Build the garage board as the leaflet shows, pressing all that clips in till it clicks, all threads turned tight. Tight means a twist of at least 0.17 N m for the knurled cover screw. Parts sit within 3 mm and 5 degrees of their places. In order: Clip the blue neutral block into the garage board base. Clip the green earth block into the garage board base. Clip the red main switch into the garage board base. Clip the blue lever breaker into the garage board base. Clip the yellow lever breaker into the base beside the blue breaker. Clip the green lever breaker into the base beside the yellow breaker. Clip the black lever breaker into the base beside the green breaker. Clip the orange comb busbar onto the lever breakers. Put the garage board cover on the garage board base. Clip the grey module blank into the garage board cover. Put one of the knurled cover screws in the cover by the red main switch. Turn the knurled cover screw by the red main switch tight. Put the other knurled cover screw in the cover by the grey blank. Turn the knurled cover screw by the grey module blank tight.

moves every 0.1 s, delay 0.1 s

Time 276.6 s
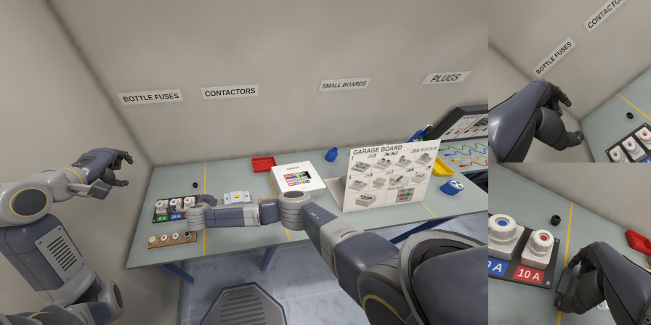C547 R456677337485599503509498600036t515510625i515579625m507543575r490540566l479539560e539610306 L416595328500592539500539408032t515485625i515422626m507456574r490460566l478461559e418626252

Rt500504500i500495500
Rt500504500i500496500
Rt500502500i500497500m500500499r500500499
Rt501507499i501493499m500500497r500500497l500500498
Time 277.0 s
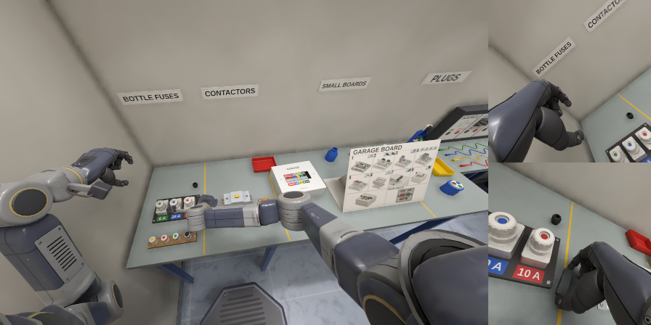C547 R456677337485599503509498600032t515512625i515575625m507543575r490540566l479539560e539610306 L416595328500592539500539408032t515485624i515422626m507456574r490460566l478461559e418626252

Rt501508499i501492499l501500497
Rt501510499i501491499m500500497r500500497
Rt500510499m500500497r500500497l501501497
Ri501491498m500500497r500500497
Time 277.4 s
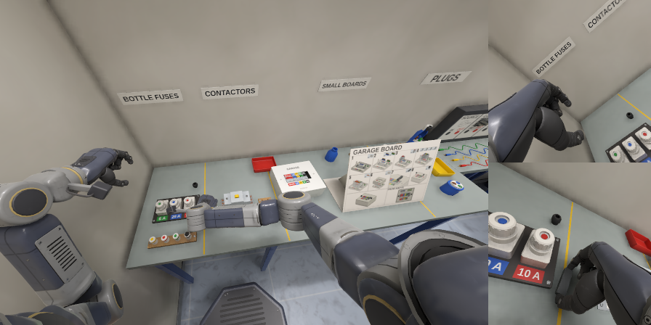C547 R456677337485599503509498600031t515513624i515575625m507543571r490540563l479539557e539610306 L416595328500592539500539408032t515485625i515422626m507456574r490460566l478461559e418626252

Rm500500497r500500497l500500498
Rm500500497r500500497l500500498
hold
Ri500491499m500500497r500501497l500501498
hold
